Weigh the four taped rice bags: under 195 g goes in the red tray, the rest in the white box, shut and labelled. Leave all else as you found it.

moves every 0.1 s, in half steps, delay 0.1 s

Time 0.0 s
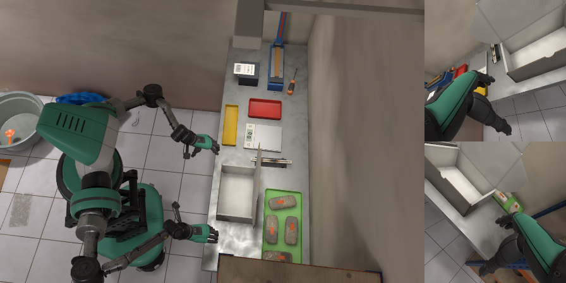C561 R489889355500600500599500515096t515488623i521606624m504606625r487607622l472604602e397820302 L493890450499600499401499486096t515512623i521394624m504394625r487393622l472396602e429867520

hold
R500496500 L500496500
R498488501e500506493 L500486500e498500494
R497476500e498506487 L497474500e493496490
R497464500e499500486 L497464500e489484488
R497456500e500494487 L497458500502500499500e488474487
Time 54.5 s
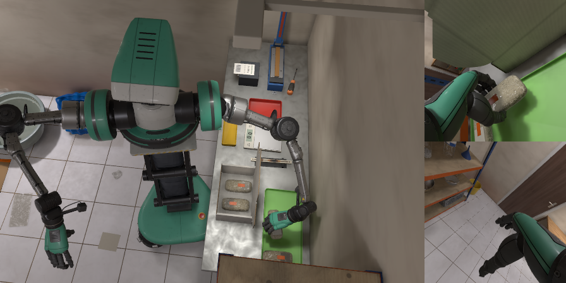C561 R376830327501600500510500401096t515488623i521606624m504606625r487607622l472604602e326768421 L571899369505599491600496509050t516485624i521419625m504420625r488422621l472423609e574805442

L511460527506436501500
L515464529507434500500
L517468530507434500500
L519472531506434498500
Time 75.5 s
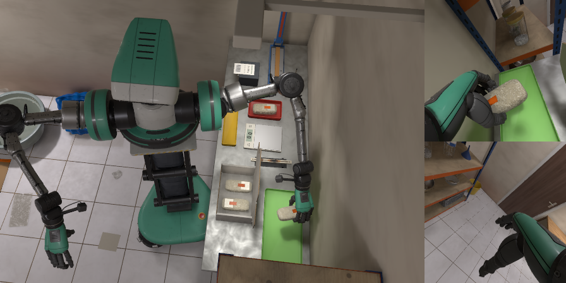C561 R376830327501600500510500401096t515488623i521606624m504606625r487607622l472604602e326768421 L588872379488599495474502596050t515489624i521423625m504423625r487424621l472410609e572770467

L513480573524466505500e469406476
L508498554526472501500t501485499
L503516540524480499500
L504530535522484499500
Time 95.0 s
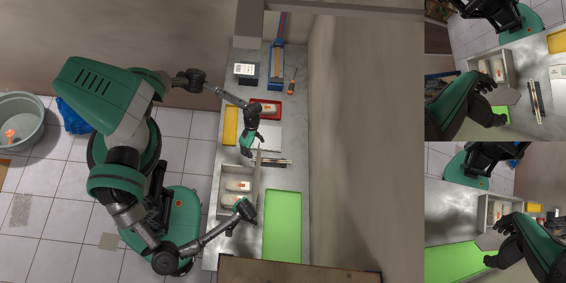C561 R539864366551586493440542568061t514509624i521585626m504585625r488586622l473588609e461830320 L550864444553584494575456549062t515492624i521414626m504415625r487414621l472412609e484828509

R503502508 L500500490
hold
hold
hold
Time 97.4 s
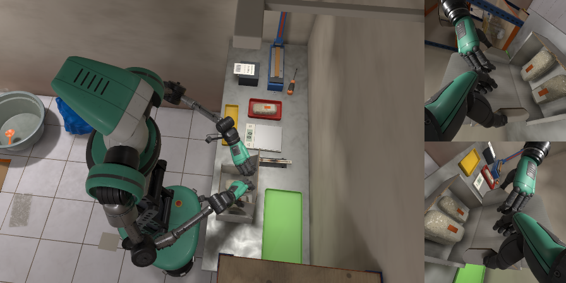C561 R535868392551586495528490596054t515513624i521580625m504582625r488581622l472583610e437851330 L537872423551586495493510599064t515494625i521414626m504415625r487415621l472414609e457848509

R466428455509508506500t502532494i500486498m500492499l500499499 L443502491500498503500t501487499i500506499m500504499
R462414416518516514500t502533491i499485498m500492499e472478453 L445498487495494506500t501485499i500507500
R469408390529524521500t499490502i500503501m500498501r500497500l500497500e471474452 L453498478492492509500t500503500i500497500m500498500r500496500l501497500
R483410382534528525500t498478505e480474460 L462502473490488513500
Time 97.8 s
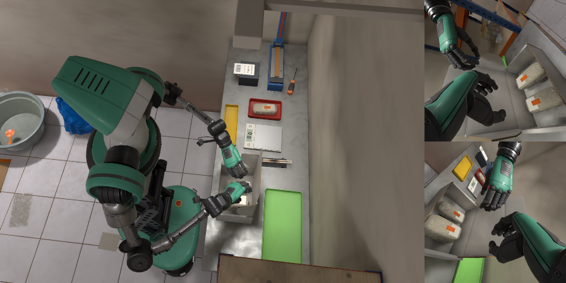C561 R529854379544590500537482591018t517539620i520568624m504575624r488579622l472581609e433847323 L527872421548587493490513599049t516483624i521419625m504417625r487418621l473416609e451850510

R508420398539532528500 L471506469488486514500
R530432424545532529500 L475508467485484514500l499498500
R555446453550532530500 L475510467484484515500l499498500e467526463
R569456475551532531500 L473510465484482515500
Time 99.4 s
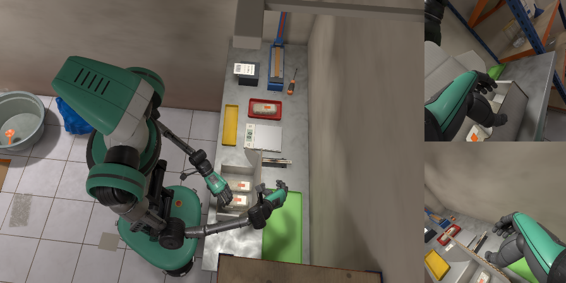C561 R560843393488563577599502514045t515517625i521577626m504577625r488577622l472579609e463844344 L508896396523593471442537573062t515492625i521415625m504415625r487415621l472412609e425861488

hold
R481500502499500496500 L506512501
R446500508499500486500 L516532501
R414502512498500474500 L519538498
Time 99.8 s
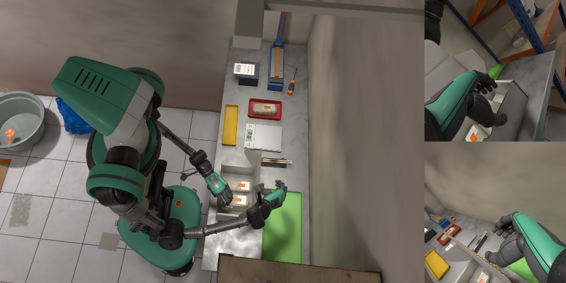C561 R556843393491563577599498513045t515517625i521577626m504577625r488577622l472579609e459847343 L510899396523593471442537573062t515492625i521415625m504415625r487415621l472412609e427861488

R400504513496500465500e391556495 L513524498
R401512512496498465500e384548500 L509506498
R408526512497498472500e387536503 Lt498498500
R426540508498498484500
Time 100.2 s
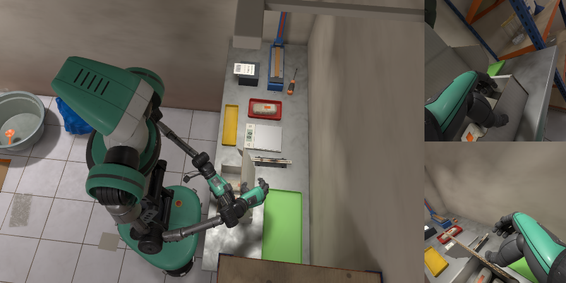C561 R536846395507566575596474513042t515520624i521577626m504577625r488577622l472579609e437856342 L511902395523593471442537573064t517494625i521415625m504415625r487415621l472412609e429861487

R450550507500498493500t500497500 Lt497496500
R474558505t500494500
R494564505t499491500 Lt496495499
R507564502500500503500t497490501 L503500500
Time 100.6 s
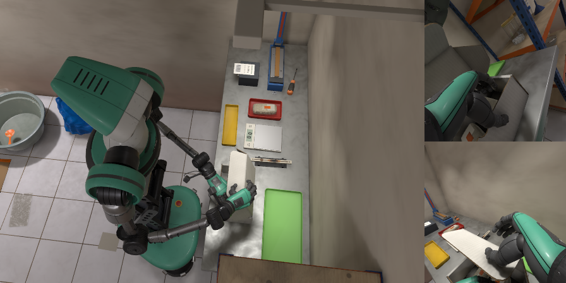C561 R531855395508565575595472514040t519522624i521577626m504577625r488577622l472579609e426858342 L511902395523593471442537573064t517494624i521415625m504415625r487415621l472412609e429861487

R518562501501500504500t495490501 Lt496495499
R526558498500500507500t494491501 L498490504t496495500
R529554498502500509500t493492500 L487476510t495495500
R532548496500500513500t493495500 L481458527
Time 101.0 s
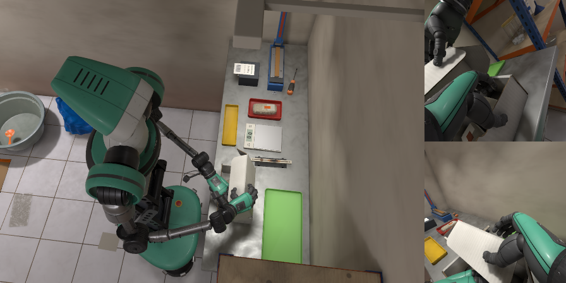C561 R535866396505565576596477514050t518511625i521577626m504577625r488577622l472579609e428858343 L510899397523593471442537573060t513490624i521415625m504415625r487415621l472412609e427861488

R536540495501500522500t492499500 L482444549
R542530493501500532500t493501500 L490440573t502502500
R548520494503500538500t494504499 L500442590t503503501
R550512493503500540500t495505499 L510446603
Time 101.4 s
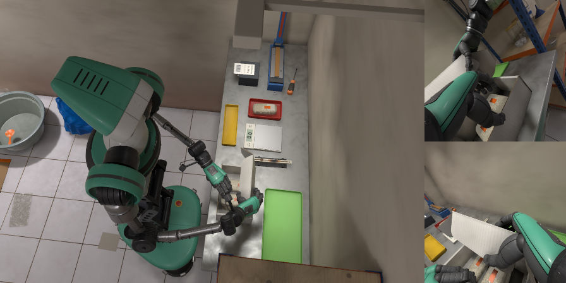C561 R542871395492563577599495514051t514511625i521577626m504577625r488577622l472579609e439856344 L508889409524593471442538572060t513490624i521415625m504415625r487415621l472412609e424857500

R547506492504502542500t495506499 L518448610
R531486494502502526500t496505500 L520456606509494508500
R502460496499500498500t497506500 L518470594524484522500
R480436493497500480500t499505500 L513478583535474533500
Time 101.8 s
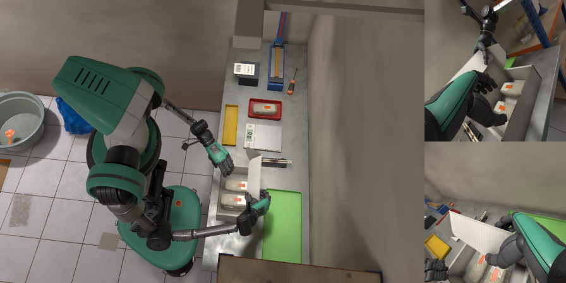C561 R547869394481560578598512514047t511514624i521577626m504577625r488577622l472579609e449852343 L511881430519596478437529572062t514491625i521415625m504415625r487415621l472412609e426849516

R471424485496500475500t500505500 L510474580540470540500e544510489
R475424471499500478500t501498500i500505500m500506500r500506500l500506500 L512460582535470539500e558506491
R484432452499500486500t501493500i500509500m500509500r500508500l500508500 L516446581528474537500
R492440443499496488500t501491500i500507500r500507500 L528434574515480534500
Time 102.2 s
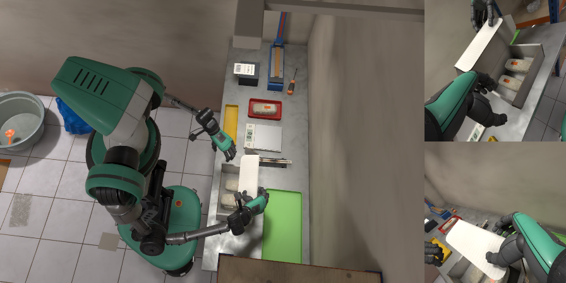C561 R542854388491563577599498513053t513514625i521583626m504582625r488582622l472585610e444853339 L512874447495600501421496561062t514491625i521415625m504415625r487415621l472412609e436850515

R499444443499492488500t502494500l500503500 L544428562503488528500
R503456448498486484500m500501500 L562430548490494523500
R503472455497482482500 L574434534476502515500
R503494460493478480500t501500500 L584448522464508509500
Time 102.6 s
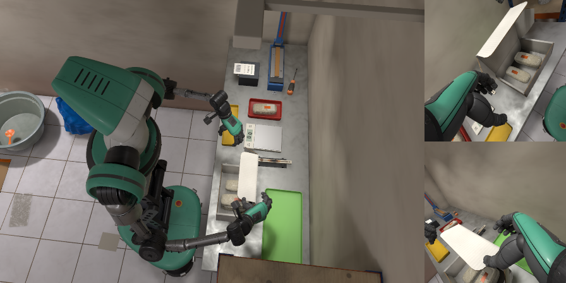C561 R543846378492566575597488521062t514508625i521586626m504585625r488586622l472588609e446850333 L522860457480598495420486558062t514491625i521415625m504415625r487415621l472412609e451847515

R503512465491476479500 L589466508455512504500
R504530469489476476500 L592490493449514499500e542510453
R503546475487476472500 L591510481444516492500
R501566474485476471500 L586534465442516486500
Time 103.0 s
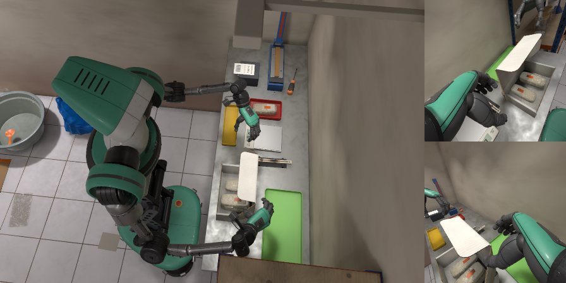C561 R544851371491573568589475538062t515508625i521586626m504585625r488586622l472588610e448848332 L540856456477591465426508567062t514491625i521415625m504415625r487415621l472412609e461848507

R496584475487478470500 L577556449441516482500
R496574481489482476500 L555554451455510484500
R497542490 L527532469477504490500
hold
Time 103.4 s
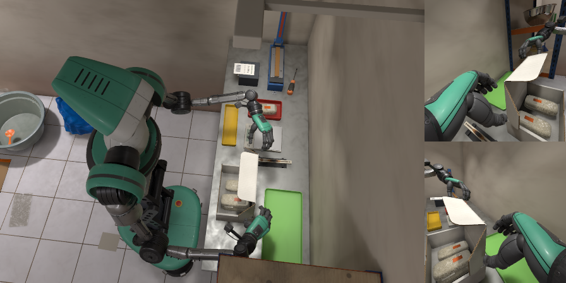C561 R544865367496578562579465550062t515508625i521586626m504585625r488586622l472588610e447849333 L552865446482578440434535566062t514491625i521415625m504415625r487415621l472412609e465850496

L497502500
hold
hold
hold
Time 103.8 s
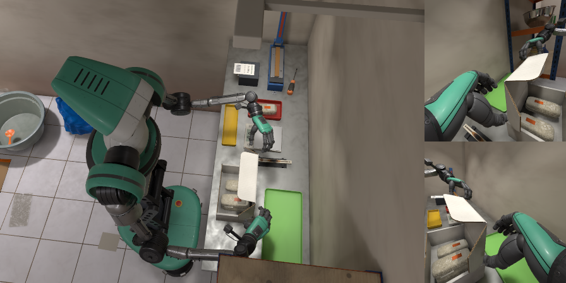C561 R543864367496578562579465550062t515508625i521586626m504585625r488586622l472588610e447849332 L552865447483578440434536566062t514491625i521415625m504415625r487415621l472412609e465851496

R496506518 L490508480
R491512537 L481514462
R486512548 L474512452500502500500
R488504547502502499500 L476504458
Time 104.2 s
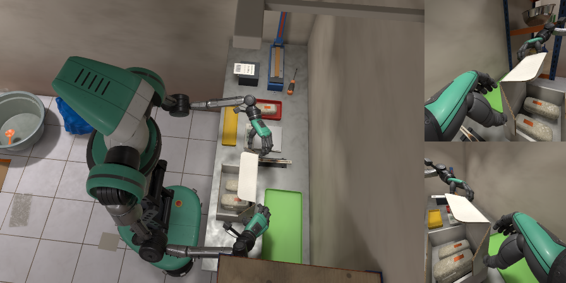C561 R542866374496578562579465550062t515508625i521586626m504585625r488586622l472588610e445851334 L548867440482578441434535566062t514492625i521415625m504415625r487415621l472412609e462853494

R491500547 L480502457
R496500548 L483500455
R502500546 L491500454t501499499
R502500539500500497500r500499500l500499500 L490502460498500497500i500501500
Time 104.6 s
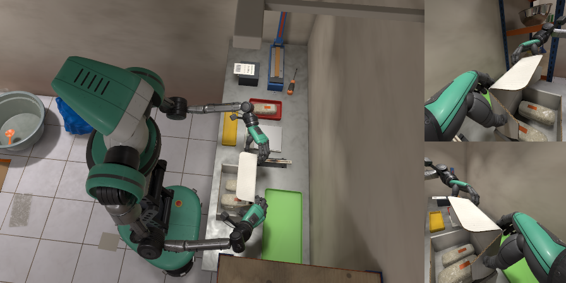C561 R541866382496578562579464549064t515506624i521586626m504585625r488586622l472588610e443853338 L546867432482578441434535566064t514494624i521414625m504415625r487415621l472412609e460854491

R483504528501498484500t501508500i500497500m500498500r500495500l500495500 L475506477494502485500
R459512519500496467500e439526522 L454512492490504470500t502497500
R435524514501494452500t501508500i500497500m500498500l500497499 L435524504488506454500t502497500
R424534512501492442500t499507500i500497500m500497500r500497500l500497500 L426534508485506444500e394524505
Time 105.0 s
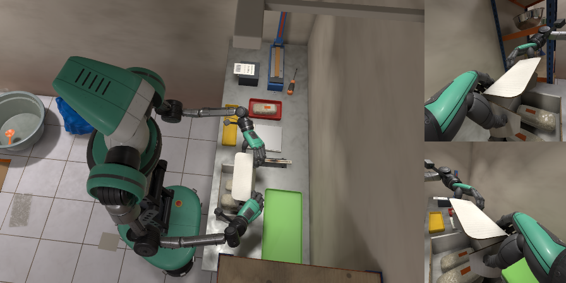C561 R535868386510577563570450551059t516510625i521584626m504584625r488581622l472583609e433857341 L539869429495577437443550566063t515493624i521414625m504415625r487415621l472412609e450858490

R423546511501490439500t499507500i500496500r500497500 L424546510484508439500t501497501e396516509
R430554510501490439500t499505500l500498500 L430554508485510441500t501497501e411506512
R442558509501488442500t500503500i501497500 L443560508485512444500t501496501e435502507
R452556503497488450500t500501500e460504523 L456556511487510450500e459500506
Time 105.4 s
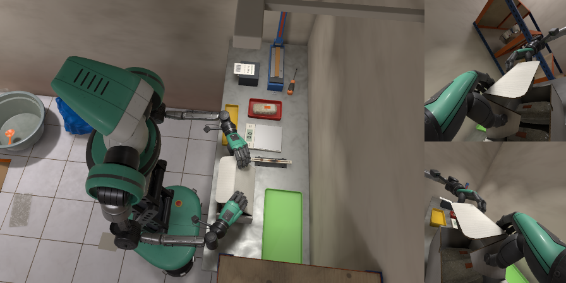C561 R521879388539566565537425554056t514512625i520584626m504581625r488578622l472580609e416860349 L525880431523566428477575561062t515492625i521415625m504415625r487415621l472412609e432860492

R470530493486484485500i501498500 L483528523492508466500e487498510
R484500482471484525500t500500499i501499500 L512494536500504483500i500501500e513494518
R492476483455496554500m500501500 L543474547506500495500e538492527
R490472490445514567500t501501500e526470415 L559474551512498503500t500498500i500499500
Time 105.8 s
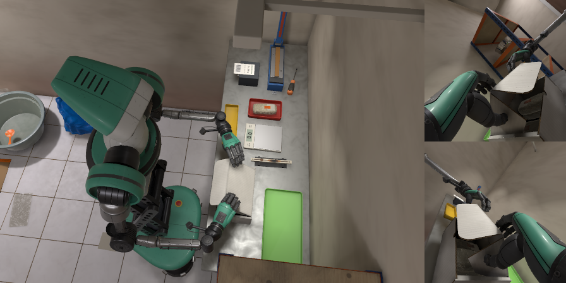C561 R518880385526580555541440569059t514510624i521586625m504581625r488578622l472580609e416858340 L527880437529562427487578562060t516490625i521415625m504415625r487415621l472412609e432859495

R487472502450536573500e527480447 L565484543520496507500t499501500i500499500
R487472512462554572500t501498500i500498500m500503500r500507500l500506500e531490479 L567492529526496511500
R490480540482562559500m500503500r500508500l500508500e526502508 L565504513529496515500t499502500
R495488566499560541500e516516538 L563512500532496516500
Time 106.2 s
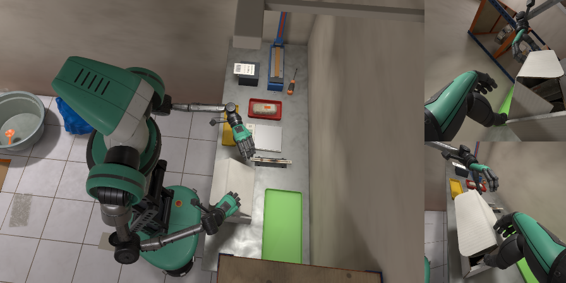C561 R514876389494596528582489556062t514507624i521585625m504584625r488585622l472587609e422855334 L542879444524577441479563574061t515491625i521415625m504415625r487415621l472412609e445856501

R502498592511546522500t500499500 L557524489536496518500
R508502607516528508500 L555532486539494518500
R511504614514518495500t502503501 L550540483540494520500
R511506610507514490500t502504501 L544550479543494520500
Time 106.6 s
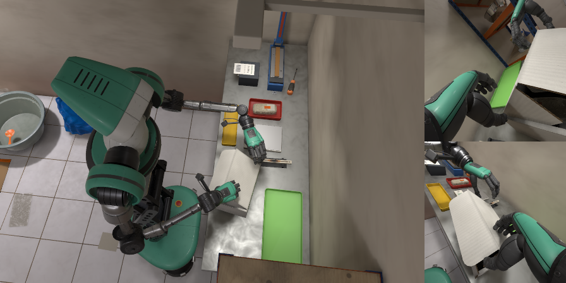C561 R515876409496593537592489537066t514504624i521585625m504585625r488586622l472588609e423860346 L552887442514592464470538587063t513493625i521414625m504415625r487415621l472412609e459851501

R507508592505512484500t502505501e489512548 L533560475547492519500
R509510571507510482500t503509501e489504521 L519570473546492518500t503498500
R513518540512512473500t504513501e468502504 L503566480531496511500t505497500
R519526516516514465500t504514501i501501500 L483560488t506496500
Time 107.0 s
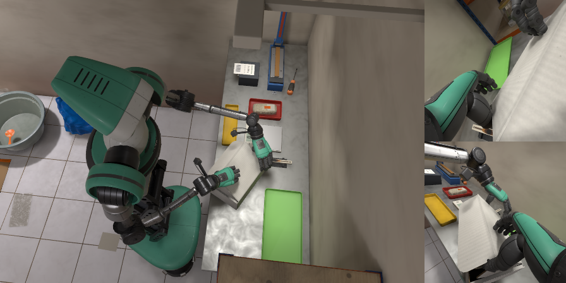C561 R516878421512590542592474530071t513499624i521585625m504585625r488586622l472588609e420861352 L556896440505599490464511593064t510494623i521414625m504415625r487415621l472412609e471847496

R530532503512512473500t505517501i500501500 L471560492502500503500t507496501
R541528501507506490500t505518501 L471560492t508497502
R508492501496496508500t501518500 L513504500498500501500t510499502
Rt502518500 Lt513499503
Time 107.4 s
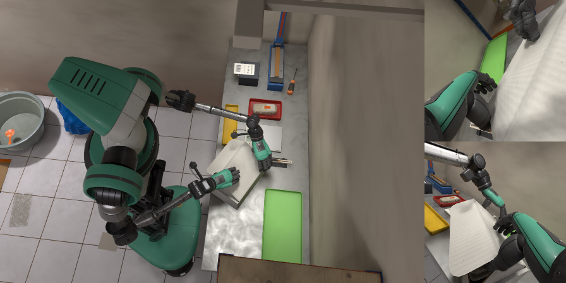C561 R517879421518588544591468527062t517510624i520588625m504585625r488586622l472588609e415861351 L556895441502600493466507594062t511491623i521414625m504415625r487415621l472412609e472846496

R500490507496498508500t502515500i500499500 Lt513500503i500501500
Ri501496500 L493510498t511498501
R498502504t499508501i501495500 Lt510497501
Rt499507501i501494500
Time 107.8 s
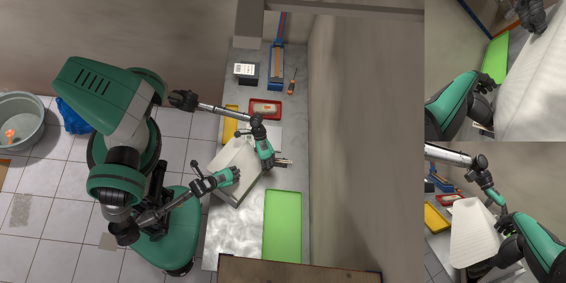C561 R517879421517588544591469527060t517513624i520589625m504586625r488586622l472588609e415861351 L558895441504600492465509593062t516492625i521414625m504415625r487415621l472412609e473846496

Rt499506501
Rt499506501i501493501
R498502494t499507500i502492500 L501502502
R488502484t499507500 L512492513t507497500
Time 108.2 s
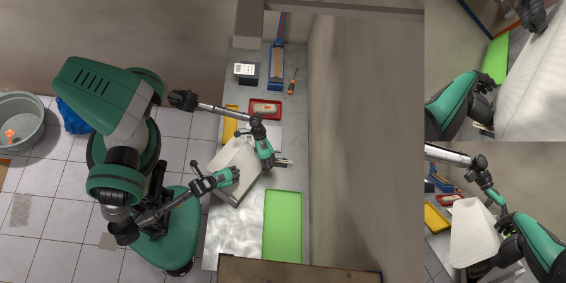C561 R517879421517588544591469526062t517511625i521589625m504586625r488586622l472588609e415861351 L558895442504600492465509593062t518492625i521414625m504415625r487415621l472412609e473846496

R481502474t498506500i501491500 L522484536493488500500
R476502468t497502500i500490501 L525480559485474504500t500498499
R472504466t497500500i500491501 L515488576479462509500t494501499
R469506469498498504500t497497499i499492500 L503498583474456512500t493502499
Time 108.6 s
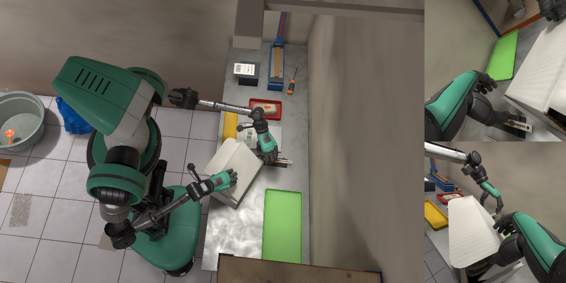C561 R512879415517588544591469527054t516516625i523585626m504585625r488586622l472588609e410859346 L562893454502598482448516584060t519490624i521414625m504415625r487415621l472412609e471845500

R473502481490502513500t497496500 L482516576472454516500
R480494493480508523500t497495500 L461534565470456520500t497501500
R481490512473518521500t498495500 L435556544469460526500
R480490520473528511500t500497499e499512561 L421568528471464527500
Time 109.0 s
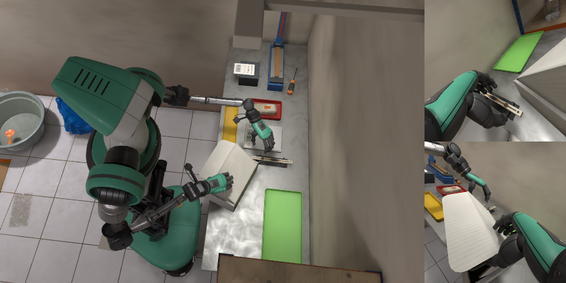C561 R508878413510594534595482524060t512509625i522585625m504585625r488586622l472588609e410860350 L555898464497594465426522563062t515492624i521414625m504415625r487415621l472412609e458850505

R484490519481522504500t501498499i499494500e494506542 L434554512479474521500
R492494509491512502500t502499500e502502519
Rt501500500i499496500 L494502499
R502502499498500501500t501501500i499498500
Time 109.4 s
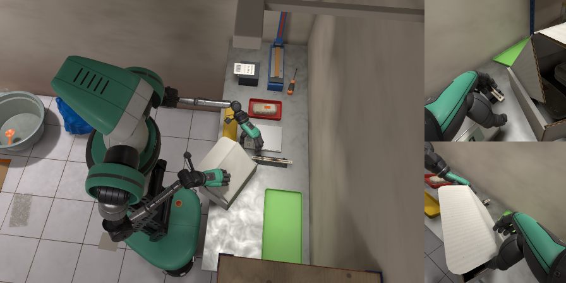C561 R506877415512596525598484515061t515507624i521581626m504585625r488586622l472588609e409861355 L546905465494589455417520552062t515492624i521414625m504415625r487415621l472412609e450853506

hold
Ri499500500 L485504496
Ri500501500 L440512487500498500500
Rt499502501i500502500 L414518480500496500500
